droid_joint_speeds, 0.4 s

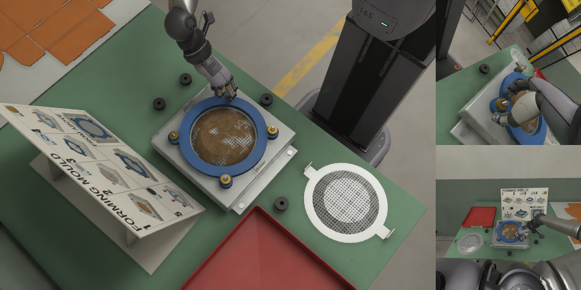R joints 116 75 41 111 -51 -51 -79, 385 -204 82, -1 0 -100, -1 100 0, 42, tips 13 12 105, 20 67 105, 6 66 105, -9 34 55. Torso joints 805. Base. Camera 768 176 991, -27 -29 -92, -68 74 -3

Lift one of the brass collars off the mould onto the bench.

[0.00, 0.00, 0.00, 0.00, 0.00, 0.00, -0.01, 0.61, 0.000, 0.021, 0.000, 0.000, -0.020, 0.000, -0.002, -0.020, 0.000, 0.000, 0.000, 0.000, 0.000, 0.000, 0.000, 0.000]
